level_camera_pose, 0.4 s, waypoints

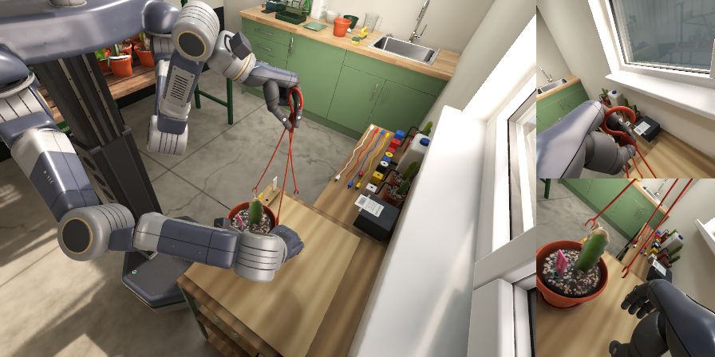R 67 585 284, 1 100 0, 56 0 83, 48, tips 15 15 124, 21 78 125, 4 79 125, -12 79 122, -28 81 110. L 74 300 444, 38 89 -26, -84 21 -51, 0, tips 15 -40 123, 23 -52 125, 6 -51 125, -10 -42 56, -22 -41 51. Base. Camera 769, 6 73 68, 100 -9 0
R517646321501600500556500583048t500500500i500500500m500500500r500500500l500500500 L519575361538589474416521449000t500500500i500500500m500500500r500500500l500500500 B500500500

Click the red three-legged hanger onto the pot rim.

Ri500501500m500501500 L503564354530589466407521471001t506456471i495523487m497525483
